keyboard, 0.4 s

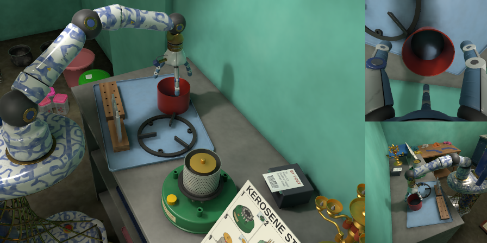R 0 914 1245, 0 100 -1, -16 1 99, 142, tips 0 -82 147, 71 41 147, -71 41 147. Base. Camera 1052, 3 68 74, 100 -4 0

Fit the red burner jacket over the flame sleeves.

> f6 w3
